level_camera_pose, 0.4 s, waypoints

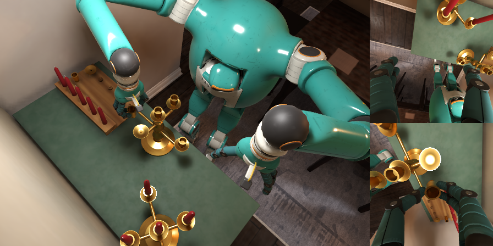R -107 725 430, -1 100 1, -85 0 -52, 20, tips 0 -18 145, 12 18 146, -12 19 146. L 195 572 182, 0 100 0, -85 0 52, 126, tips 0 75 145, 12 -74 147, -12 -74 147. Base. Camera 1014, 9 88 47, 100 -10 0
R473681358499600501415500448020t500500500i500500500m500500500 L549643295500600500415500552126t500500500i500500500m500500500 B500500500

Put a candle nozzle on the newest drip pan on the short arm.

R477680352498600501435500424006t500511496i500489496m500492497
